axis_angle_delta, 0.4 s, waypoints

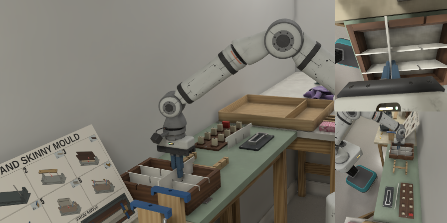R 551 392 73, 0 -1 -100, 94 34 0, 3. Camera -549 1188 662, 79 -55 -27, -59 -80 -8

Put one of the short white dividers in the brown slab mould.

position: 0.0 0.0 -0.4; gripper: 0.0
